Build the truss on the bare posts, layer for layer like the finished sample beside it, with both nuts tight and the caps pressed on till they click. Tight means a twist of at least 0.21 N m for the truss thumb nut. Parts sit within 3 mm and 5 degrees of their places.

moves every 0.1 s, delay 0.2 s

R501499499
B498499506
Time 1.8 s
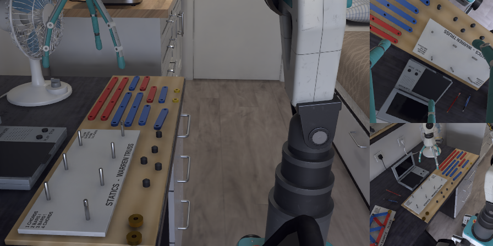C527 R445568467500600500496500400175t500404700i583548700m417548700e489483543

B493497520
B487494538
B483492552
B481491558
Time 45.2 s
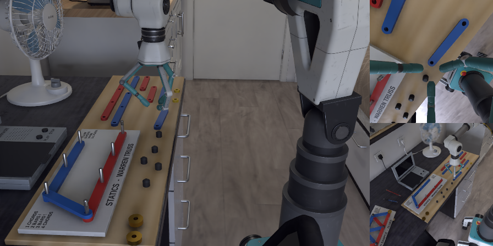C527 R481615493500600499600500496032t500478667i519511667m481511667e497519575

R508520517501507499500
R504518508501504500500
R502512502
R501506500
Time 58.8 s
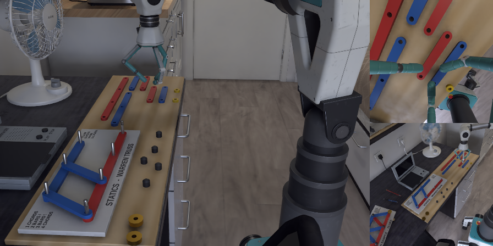C527 R473620548500600499600500497032t500477667i519511667m481511667e544535600

hold
hold
hold
hold
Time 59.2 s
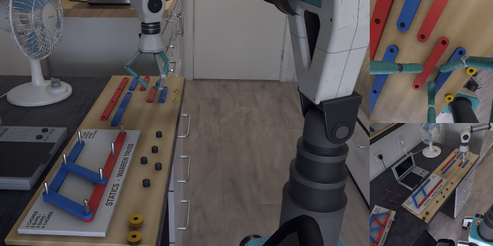C527 R474624550500600500600500494032t500477667i519511667m481511667e546535600

hold
hold
R500498498
hold
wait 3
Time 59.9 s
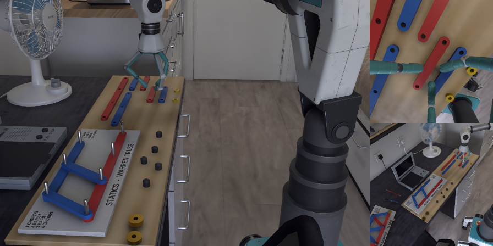C527 R474624550500600500600500494032t500477667i519511667m481511667e545535600

R501504500
R501509500
R502513500
R502513499
R502511499
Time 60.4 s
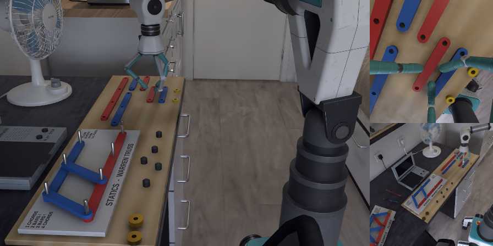C527 R474626550500600500600500494032t500477667i519511667m481511667e545535600

R501508499
R500506499
R501504499
R501502499
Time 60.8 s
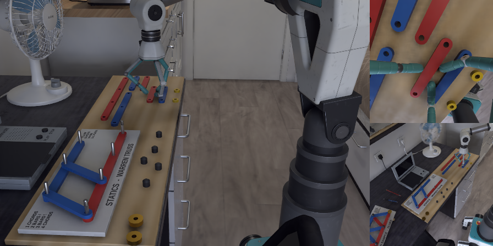C527 R474630550500600500600500494032t500477667i519511667m481511667e544535600

R501501500
Rt500500501i500500501m499500501
hold
Rt500500501
hold
Rt500504501i496498500m505498500
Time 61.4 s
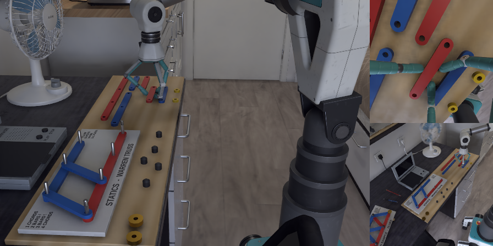C527 R473631550500600500600500494031t500478667i519511667m481511668e543535600

hold
Rt500505501i496497500m505497500
Rt500501500i500499500m500499500
Rt500503498i497498498m503497498
Rt500506497i494496496m505496496
R503497499
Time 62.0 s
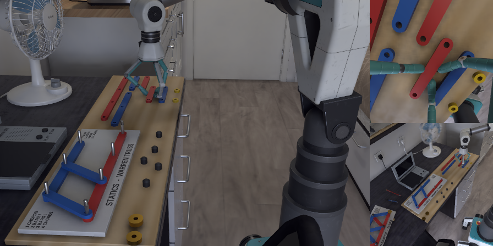C527 R473631550500600500600500494025t500480668i516510668m485510668e543535600

R503489499i496496498
R502479498500498500500t500505498i499496499
R499469495500495500500m502496499
R497463486500491500500
